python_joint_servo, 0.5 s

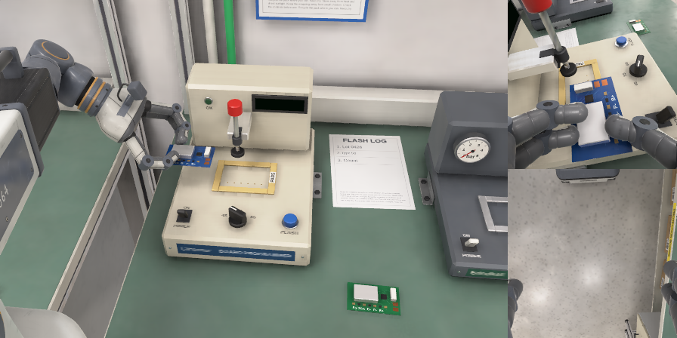R joints -18 114 240 0 -114 -72, 622 18 422, 0 0 -100, 0 100 0, 126, tips 0 -75 146, 12 74 147, -12 74 147. L joints 103 78 120 51 -94 -33, 129 681 136, 80 -2 -60, -18 -96 -20, 17, tips 0 19 130, 12 -12 129, -12 -18 131. Torso joints 684. Camera 331 47 696, -9 73 -68, 99 11 -3
right.servo_j([-0.316, 1.997, 0.240, -0.002, -1.996, -1.256])
right.gripper.move(0.126)
right.move_thumb(0.000, -0.075, 0.146)
right.move_index(0.012, 0.074, 0.147)
right.move_middle(-0.012, 0.074, 0.147)
left.servo_j([1.793, 1.365, 0.120, 0.888, -1.641, -0.574])
left.gripper.move(0.017)
left.move_thumb(0.000, 0.019, 0.130)
left.move_index(0.012, -0.012, 0.129)
left.move_middle(-0.012, -0.018, 0.131)
torso.move(0.684)

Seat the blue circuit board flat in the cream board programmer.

left.servo_j([1.737, 1.295, 0.125, 0.905, -1.538, -0.591])
left.gripper.move(0.002)
left.move_thumb(0.000, 0.015, 0.128)
left.move_middle(-0.012, -0.012, 0.128)
